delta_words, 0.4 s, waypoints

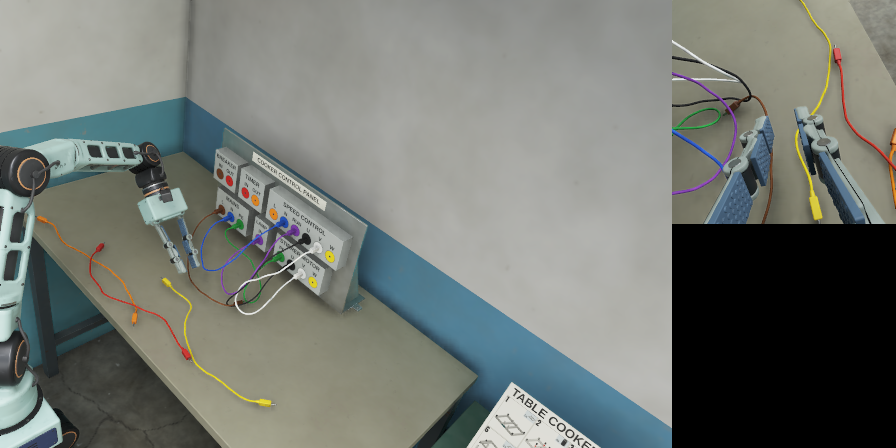R -189 949 1085, 52 70 -48, -68 0 -74, 26. Base. Camera 1072, 12 57 81, 98 -20 0

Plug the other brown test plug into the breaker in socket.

R right 11 down 2 near 34 cw 7 B500500500
